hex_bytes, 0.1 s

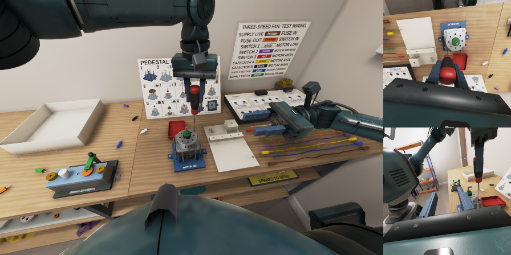R 163 232 247, -99 0 -16, -16 0 99, 48. L 10 218 349, 1 100 0, -99 2 14, 29. Base. Head -10 45. Camera 472, 0 71 71, 100 0 0

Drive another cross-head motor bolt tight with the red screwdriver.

8008008008008008008F68058078007F880BAC1FFA800800800800800
